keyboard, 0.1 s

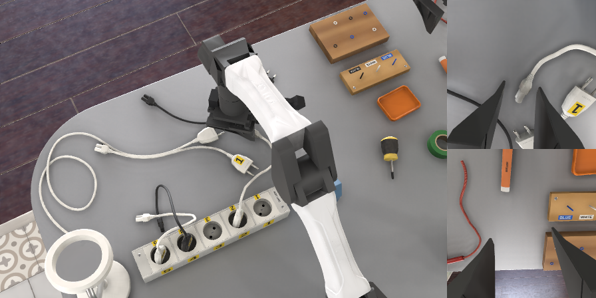R 516 961 754, -3 100 -1, -80 -3 -60, 75. L 99 1063 530, 8 100 -4, -25 -2 -97, 42. Camera 1082, 3 91 41, 100 -3 0

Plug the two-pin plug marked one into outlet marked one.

L> a4 r7 s3 i1 l1
